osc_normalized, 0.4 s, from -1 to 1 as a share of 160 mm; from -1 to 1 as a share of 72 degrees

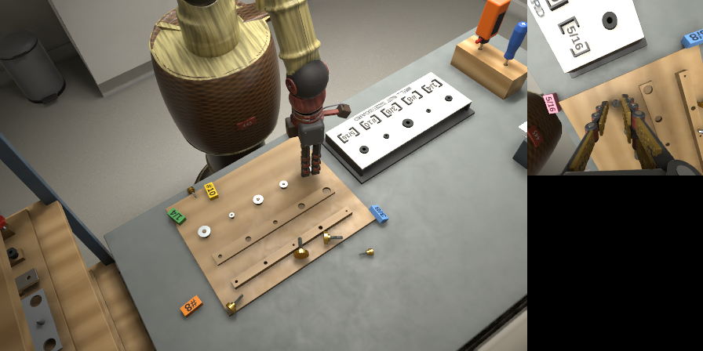R 476 53 45, 0 0 -100, 97 -25 0, 27. Base. Camera 1026 -256 891, -55 19 -81, 45 89 -9

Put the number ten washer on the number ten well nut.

[0.002, 0.001, -0.055, 0.000, 0.000, 0.000, 0.59, 0.000, 0.000, 0.000]
